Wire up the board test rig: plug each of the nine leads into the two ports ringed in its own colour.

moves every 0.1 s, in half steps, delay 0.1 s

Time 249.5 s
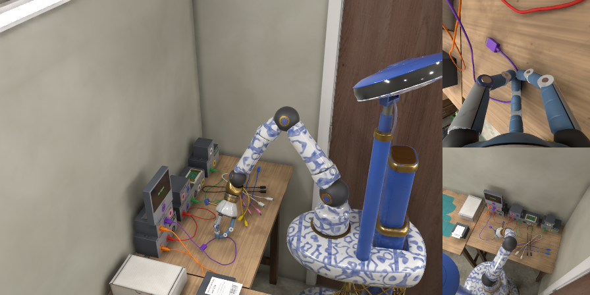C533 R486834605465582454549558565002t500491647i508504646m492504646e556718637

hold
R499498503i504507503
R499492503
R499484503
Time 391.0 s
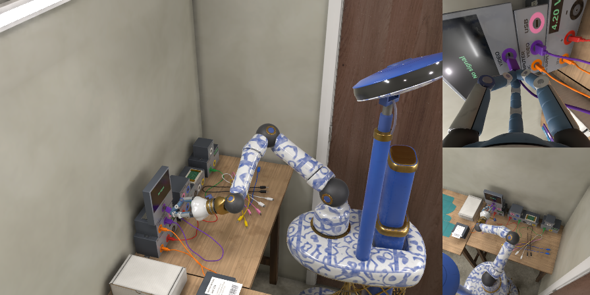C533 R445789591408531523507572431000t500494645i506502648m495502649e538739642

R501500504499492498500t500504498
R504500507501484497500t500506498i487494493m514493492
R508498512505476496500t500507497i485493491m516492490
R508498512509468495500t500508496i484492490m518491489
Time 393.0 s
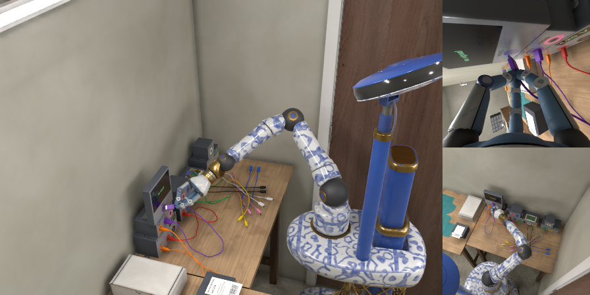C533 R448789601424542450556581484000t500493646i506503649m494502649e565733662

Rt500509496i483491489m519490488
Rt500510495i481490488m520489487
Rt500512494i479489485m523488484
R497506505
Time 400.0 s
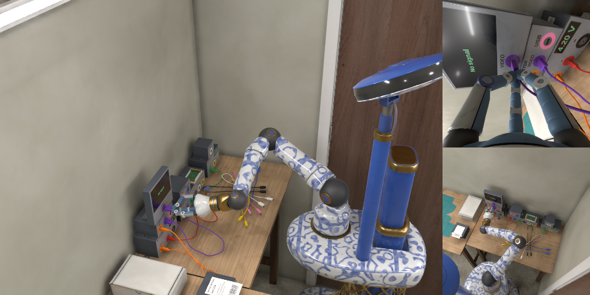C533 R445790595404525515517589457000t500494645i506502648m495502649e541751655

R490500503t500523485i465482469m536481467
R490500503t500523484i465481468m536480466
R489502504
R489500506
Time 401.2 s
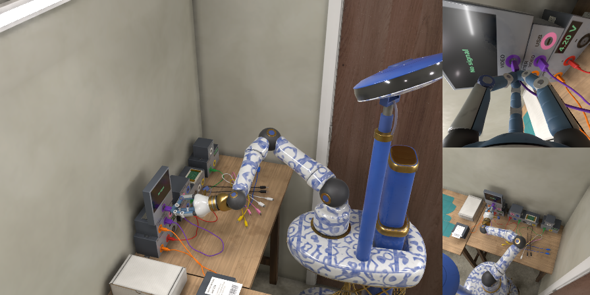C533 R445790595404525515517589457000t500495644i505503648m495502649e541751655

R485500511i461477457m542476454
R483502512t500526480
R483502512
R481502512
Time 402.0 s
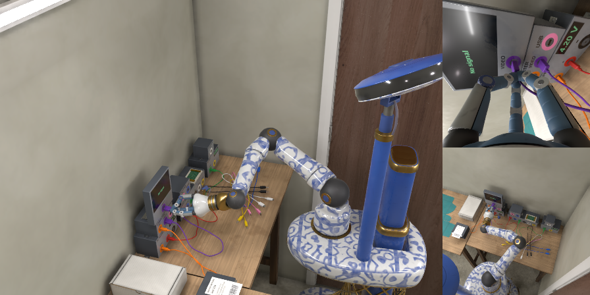C533 R444790596404525514517589457000t500497643i504504648m495503649e541751655

Rt500526480i460476455m543476451
R481502512t500527479i459475453m544475449
R480502515
R478502515
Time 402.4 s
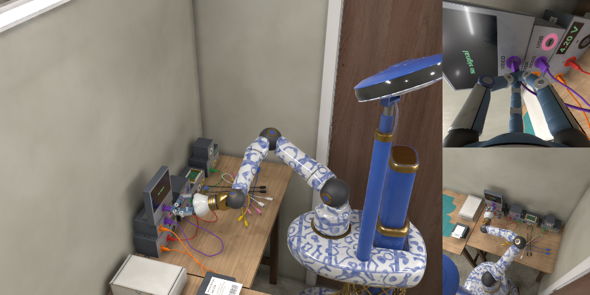C533 R444790596404525514517589457000t500497643i504504648m495503649e541751655

R479504513t500527478
R479502513
R477502514
hold
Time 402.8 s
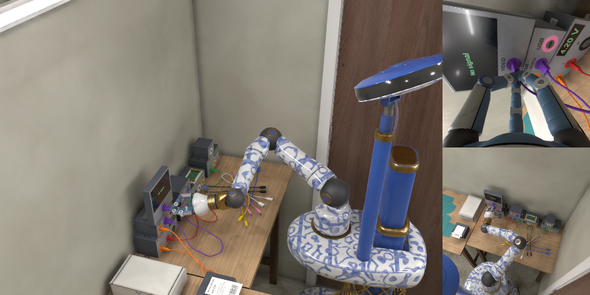C533 R443790597404525514517589457000t500497643i504504648m495503649e542751656

hold
Rt500527479
R475504512
R478504511
R482504510t500526479i459475453m543475450
R486502509t500517487i469481469m534481466
R490502507t500498498i493495490m509495488
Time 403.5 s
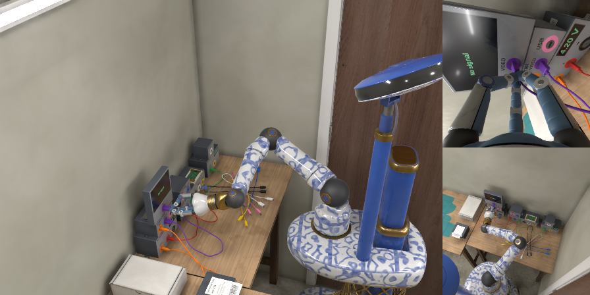C533 R443790597404525514517589457000t500497643i504504648m495503649e542751656

R492502507t500483503i512506498m489507497
Rt500480504i515507499m485509498
R497500505t500481505i517508502m484510500
R501500502t500493502i512506502m487508501
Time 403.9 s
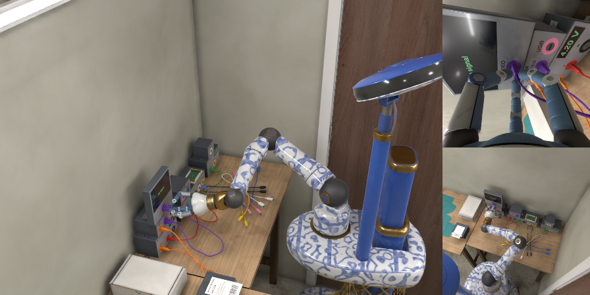C533 R442790598404525515517589457019t500481645i514508645m485508645e542751656

R504500499t500499501i503502501m496502501
Rt500502500m501499501
R504498499i498499500m503498501
R506496498501500497500
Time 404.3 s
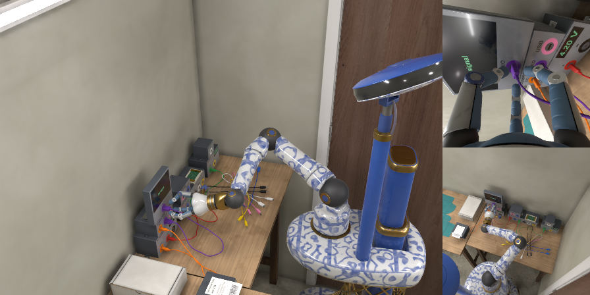C533 R443790598404525515517589457032t500477647i521512646m478512646e542752656

R510486497508498491500m502499500
R515476493518496484500
R522462491525496479500
R528454489526496477500
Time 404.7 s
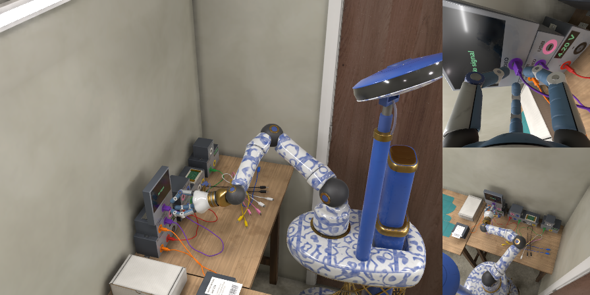C533 R445787597406531516524591465029t500478646i520511646m481511647e543746654

R533450492528496474500
R532452494526496475500
R526460496522496478500
R518474498516496484500
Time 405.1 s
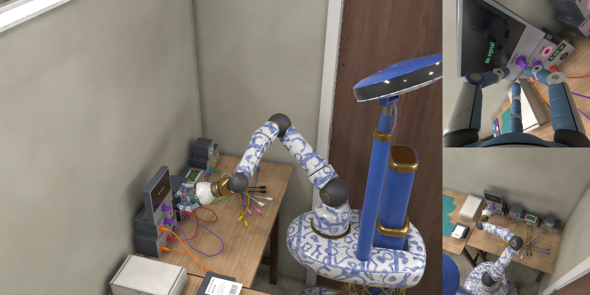C533 R452777595412543520541590483028t500478646i520511646m481511647e550731648

R508488499
hold
hold
R500500500
R500500500502500499500t500503500i498499500m503499500
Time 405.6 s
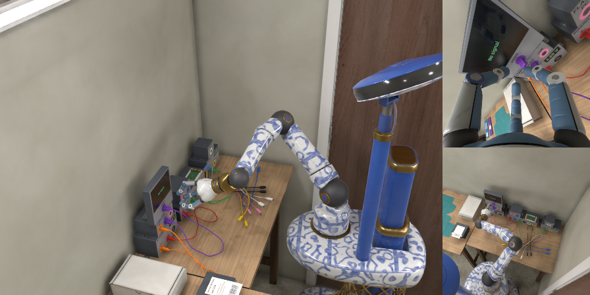C533 R454775595414547522545588488028t500478646i520511646m481511647e553727646

R503500501505496503500t500505500i496498500m504498500
R504502501509488508500m504498500
R511506503518478509500t500501500i498499500m501499500
R520510504526470509500t500507497i491495496m510494495
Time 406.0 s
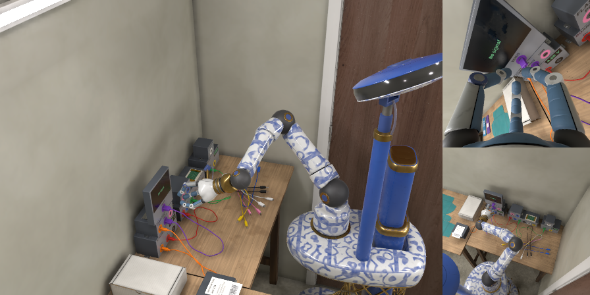C533 R454775595412543519543590495020t500483646i516510646m484509647e554727647

R533516504533464504500t500501500i499499500m501499500
R544522505538460501500t500505498i494496497m507496497
R552528506541458496500t500510495i488493493m512493493
R556532512541460491500t500498501i502501501m497502501
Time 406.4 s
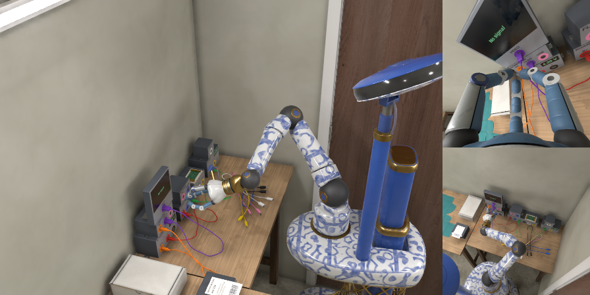C533 R462779595408539505538588529010t500486645i512507644m490506645e562725652

R557534515544464486500i505503503
R557536520545468482500
R556536524547472477500
R553536527548476474500
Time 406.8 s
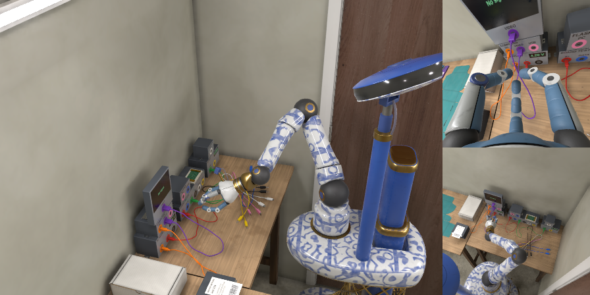C533 R474787598413549496536569563016t500484646i514508646m487508646e576718653

R548534527548480474500
R545534530546484473500
R544536534538486467500
R546538538526490464500e529450354
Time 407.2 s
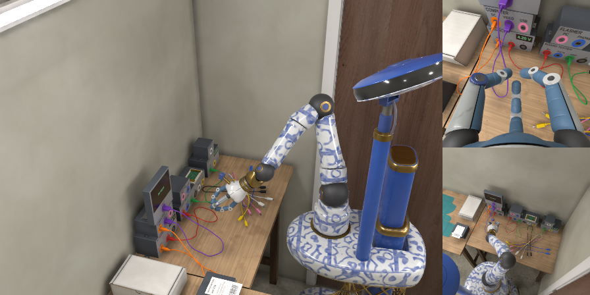C533 R485795605424565504535536586017t500484646i514508646m486508646e587705635

R542536541514492466500e517474407
R537534545499496469500e507506527
R535534545487500471500e505536628
R542540547479500467500e506564677
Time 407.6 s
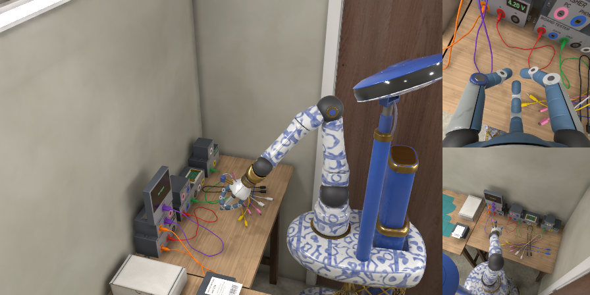C533 R493802613441580506538522590017t500484646i514508646m486508646e592699619

R547548561471502463500e513594687
R550556570466502458500
R544556566465502463500
R533550552467500469500
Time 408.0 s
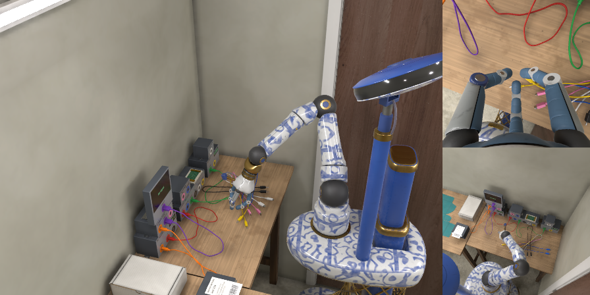C533 R504813626463592487546530583017t500484646i514508646m486508646e595717656

R522542535476500476500
R512536524481500481500
R506528513490500488500
R504520505494500495500
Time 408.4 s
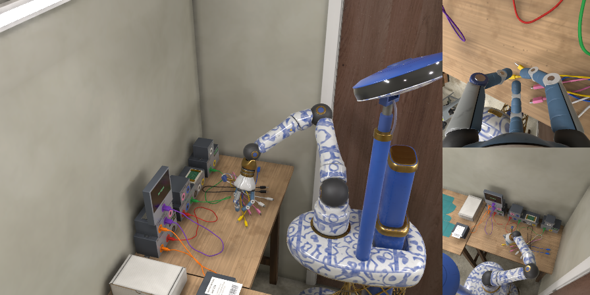C533 R509822632478593470552537577017t500484646i514508646m486508646e596734671

R503512501
hold
hold
hold
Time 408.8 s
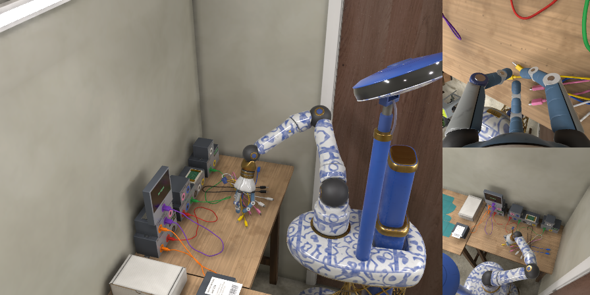C533 R509824632479593469552538577017t500484646i514508646m486508646e595737673

R497510499500502500500
R495522497500504500500
R492528496500504500500
R495526497500504500500
R497524499
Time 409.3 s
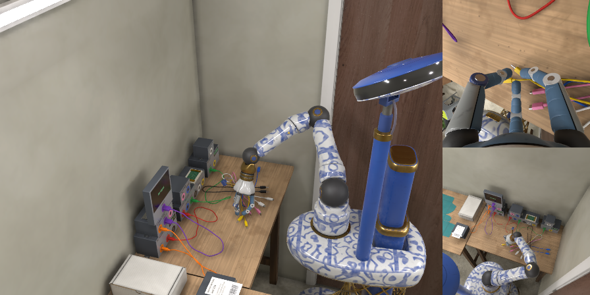C533 R508828632478593469553538576017t500484646i514508646m486508646e593738674

R497520499
R498514501
R500508500
hold
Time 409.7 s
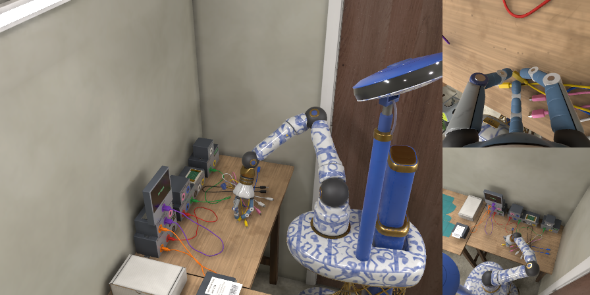C533 R508832632478593470554538575017t500484646i514508646m486508646e591739674

Rm500500501
R500500500
hold
hold
R499500503500504500500
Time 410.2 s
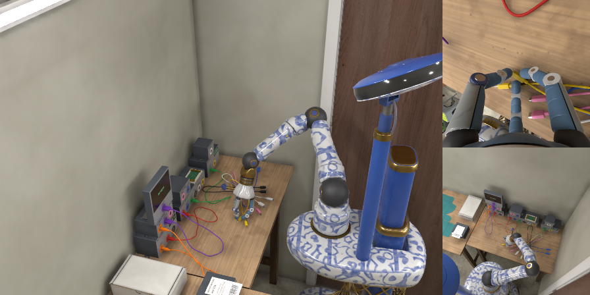C533 R508833632478593470554538575017t500483646i514508646m485508647e591739674

R497500503500508500500
R495500506500510500500
R494500506500512500500
R492500509500516500500m500501500
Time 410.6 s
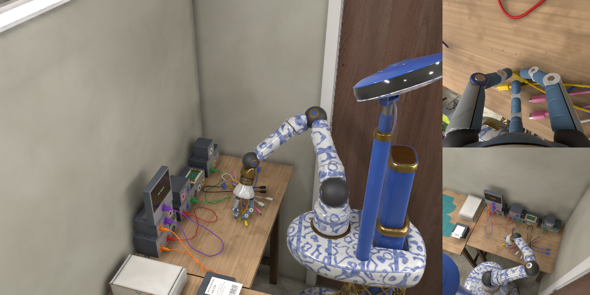C533 R507833632476593471558538573017t500483646i514508646m485508647e591738674

R490500509500518500500
R490500509500520500500
R488500510502520499500
R490500509502520499500
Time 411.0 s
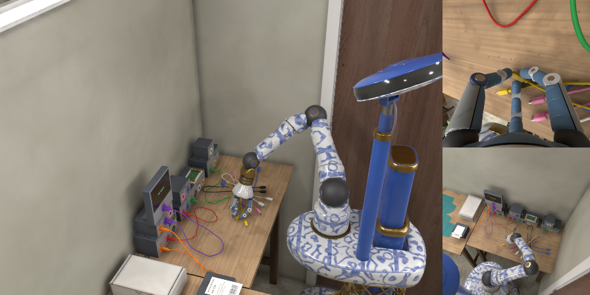C533 R505833634473593474566538565017t500483646i514508646m485509647e590736672

R490500509500520500500
R490498509500522500500
R490498509500520500500
R494496506500512500500
